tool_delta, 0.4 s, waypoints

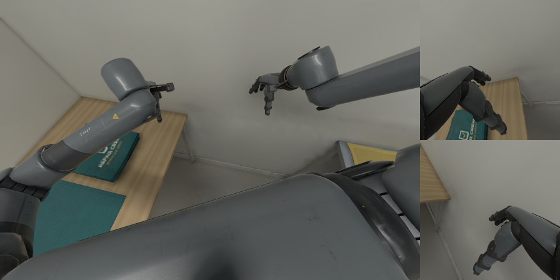R 193 390 399, 0 100 0, -27 0 96, 96, tips 17 -13 122, 29 106 123, 6 107 125, -18 107 121. L -198 396 372, 0 100 0, 27 0 -96, 96, tips 17 13 122, 29 -106 123, 6 -107 125, -18 -107 121. Base. Head -16 60. Camera 1512, 0 87 50, 100 0 0

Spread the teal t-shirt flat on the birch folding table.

R501499499500500500500 L499501500500500500500 B514502639
